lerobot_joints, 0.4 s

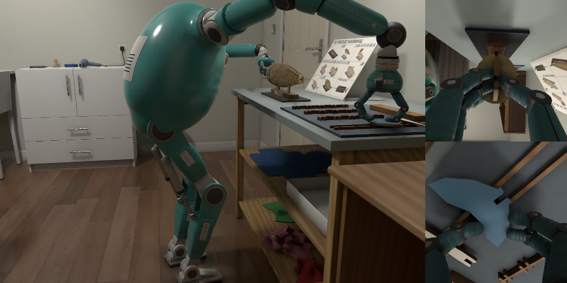R joints 60 108 -77 65 127 -65 -162, 333 -717 816, -3 3 -100, -60 80 4, 29, tips 0 -25 129, 12 23 131, -12 21 130. L joints 70 64 -42 79 -44 80 6, 518 166 905, -21 -86 -46, 97 -24 1, 0, tips 0 9 145, 12 -8 146, -12 -8 146. Torso joints 407. Base. Camera -480 -1473 1017, 37 90 -24, 92 -38 -1
{"right_j1.pos": 59.8, "right_j2.pos": 108.2, "right_j3.pos": -77.4, "right_j4.pos": 64.8, "right_j5.pos": 126.9, "right_j6.pos": -64.9, "right_j7.pos": -161.6, "right_grip.pos": 23, "right_thumb_x.pos": 0.0, "right_thumb_y.pos": -24.5, "right_thumb_z.pos": 128.9, "right_index_x.pos": 11.5, "right_index_y.pos": 22.9, "right_index_z.pos": 130.5, "right_middle_x.pos": -11.5, "right_middle_y.pos": 20.5, "right_middle_z.pos": 130.0, "left_j1.pos": 70.0, "left_j2.pos": 64.4, "left_j3.pos": -41.6, "left_j4.pos": 78.8, "left_j5.pos": -43.7, "left_j6.pos": 79.9, "left_j7.pos": 5.5, "left_grip.pos": 0, "left_thumb_x.pos": 0.0, "left_thumb_y.pos": 8.8, "left_thumb_z.pos": 145.4, "left_index_x.pos": 11.5, "left_index_y.pos": -8.4, "left_index_z.pos": 145.6, "left_middle_x.pos": -11.5, "left_middle_y.pos": -8.1, "left_middle_z.pos": 145.8, "t1.pos": 407.3, "forward.pos": 0.0, "left.pos": 0.0, "turn_left.pos": 0.0}

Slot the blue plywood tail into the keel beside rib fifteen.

{"right_j1.pos": 60.4, "right_j2.pos": 109.5, "right_j3.pos": -76.6, "right_j4.pos": 65.9, "right_j5.pos": 126.3, "right_j6.pos": -66.2, "right_j7.pos": -159.6, "right_grip.pos": 11, "right_thumb_x.pos": 0.0, "right_thumb_y.pos": -19.9, "right_thumb_z.pos": 127.6, "right_index_x.pos": 11.5, "right_index_y.pos": 18.1, "right_index_z.pos": 128.9, "right_middle_x.pos": -11.5, "right_middle_y.pos": 17.5, "right_middle_z.pos": 129.2, "left_j1.pos": 70.0, "left_j2.pos": 64.4, "left_j3.pos": -41.5, "left_j4.pos": 78.8, "left_j5.pos": -43.6, "left_j6.pos": 80.0, "left_j7.pos": 5.5, "left_grip.pos": 0, "left_thumb_x.pos": 0.0, "left_thumb_y.pos": -11.5, "left_thumb_z.pos": 134.4, "left_index_x.pos": 11.5, "left_index_y.pos": 7.0, "left_index_z.pos": 138.1, "left_middle_x.pos": -11.5, "left_middle_y.pos": 8.8, "left_middle_z.pos": 137.3, "t1.pos": 407.3, "forward.pos": 0.0, "left.pos": 0.2, "turn_left.pos": 0.0}
